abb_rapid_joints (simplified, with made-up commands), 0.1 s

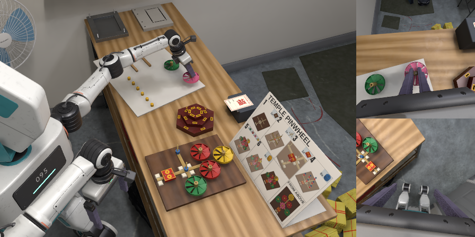R joints 121 7 -87 86 -59 98 -98, 372 32 236, 0 0 -100, 0 -100 0, 128. L joints 87 97 -77 43 84 -73 -2, 252 889 84, 25 32 -91, 79 -61 0, 15. Torso joints 257. Base. Camera 782 -337 1160, -31 62 -73, 90 44 0
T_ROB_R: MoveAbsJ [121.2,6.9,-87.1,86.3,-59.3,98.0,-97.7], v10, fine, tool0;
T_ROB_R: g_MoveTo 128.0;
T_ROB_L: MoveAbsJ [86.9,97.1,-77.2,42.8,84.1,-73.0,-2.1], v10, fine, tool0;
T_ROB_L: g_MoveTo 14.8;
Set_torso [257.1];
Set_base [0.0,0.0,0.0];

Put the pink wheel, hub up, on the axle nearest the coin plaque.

T_ROB_L: MoveAbsJ [89.7,98.5,-69.8,51.0,75.9,-81.5,3.4], v400, fine, tool0;
T_ROB_L: g_MoveTo 0.5;
